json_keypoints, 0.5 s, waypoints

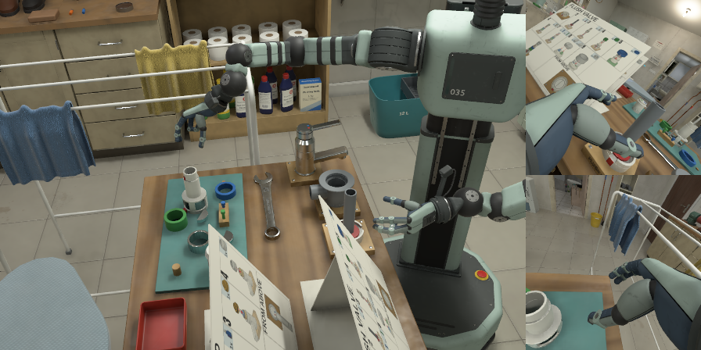R 290 -709 161, 49 -9 -87, -18 -98 0, 60, tips 12 3 105, 20 75 106, 5 76 105, -8 34 55. L 410 -171 123, -12 -99 -9, -99 12 0, 78, tips 13 7 104, 20 -82 107, 5 -86 105, -8 -34 56. Base. Camera 1326 -134 950, -74 -26 -62, -29 95 -6
{"right": {"points": [231.4, -698.1, 265.7, 297.1, -669.6, 161.4, 282.4, -748.5, 161.5], "thumb": [12.5, 2.7, 104.8], "index": [19.5, 75.4, 105.8], "middle": [5.1, 75.9, 105.4], "ring": [-8.1, 33.9, 55.0]}, "left": {"points": [424.6, -52.6, 134.1, 361.6, -165.4, 122.6, 459.2, -177.1, 123.0], "thumb": [12.7, 7.2, 104.0], "index": [19.6, -81.8, 106.5], "middle": [5.3, -85.7, 105.3], "ring": [-8.4, -33.6, 55.5]}, "base": [0.0, 0.0, 0.000]}

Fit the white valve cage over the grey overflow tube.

{"right": {"points": [291.9, -668.8, 262.9, 353.8, -632.2, 158.7, 349.1, -712.5, 158.8], "thumb": [12.5, 2.6, 104.7], "index": [19.5, 75.5, 105.8], "middle": [5.0, 76.0, 105.4], "ring": [-8.1, 34.0, 55.1]}, "left": {"points": [424.6, -52.6, 134.1, 361.4, -165.4, 122.6, 459.4, -177.1, 123.0], "thumb": [12.8, 7.3, 104.0], "index": [19.8, -85.5, 105.2], "middle": [5.2, -85.3, 105.2], "ring": [-8.4, -33.9, 56.0]}, "base": [0.1, 0.0, 0.000]}
